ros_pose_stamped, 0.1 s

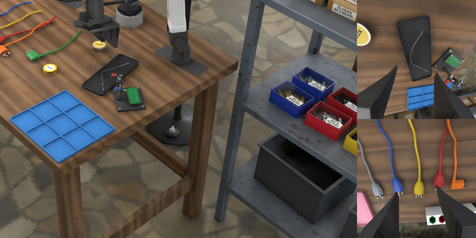R 399 -297 115, -4 -1 -100, -1 100 -1, 75. L 265 153 109, 17 24 -96, 21 94 27, 75. Camera 1427 1296 1234, -61 -44 -67, -63 77 7
right_pose: {position: {x: 0.3993, y: -0.2969, z: 0.1153}, orientation: {x: 0.005, y: -1.000, z: 0.007, w: 0.020}}
right_gripper: {position: 0.0750}
left_pose: {position: {x: 0.2655, y: 0.1530, z: 0.1092}, orientation: {x: 0.116, y: 0.982, z: 0.130, w: 0.069}}
left_gripper: {position: 0.0750}

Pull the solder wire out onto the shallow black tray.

finished: true
